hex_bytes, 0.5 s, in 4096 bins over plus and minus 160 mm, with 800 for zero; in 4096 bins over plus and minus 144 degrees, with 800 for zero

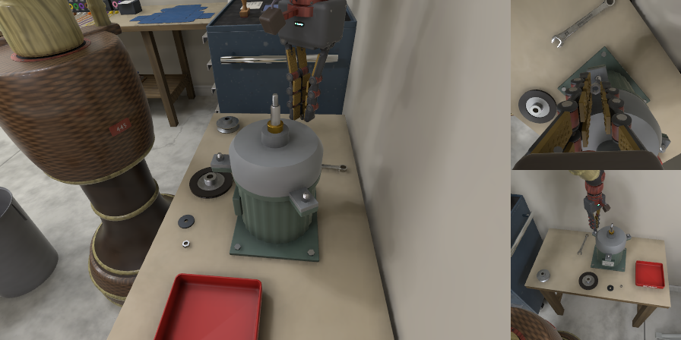R 76 258 460, 0 100 0, 69 0 -72, 11. Camera 1191, -4 66 75, 100 6 0

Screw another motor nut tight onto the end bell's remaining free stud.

80C8168A37FE7FD7F4EEF
